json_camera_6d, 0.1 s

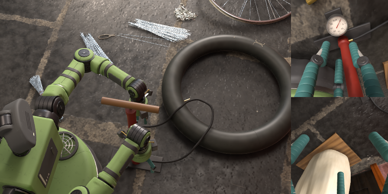R -18 243 1678, 2 51 86, 21 -84 49, 102. L -26 113 2039, 4 65 76, 100 1 -7, 38. Camera 2007, -2 -51 -86
{"right": {"position": [-0.018, 0.243, 1.678], "rotation": [-0.978, -0.166, 0.125, 0.206, -0.844, 0.495], "gripper": 0.102}, "left": {"position": [-0.026, 0.113, 2.039], "rotation": [0.054, -0.760, 0.648, 0.998, 0.014, -0.066], "gripper": 0.038}}

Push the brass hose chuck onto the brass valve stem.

{"right": {"position": [-0.018, 0.243, 1.678], "rotation": [-0.978, -0.165, 0.125, 0.206, -0.844, 0.495], "gripper": 0.102}, "left": {"position": [-0.028, 0.115, 2.053], "rotation": [0.057, -0.755, 0.654, 0.997, 0.005, -0.081], "gripper": 0.038}}
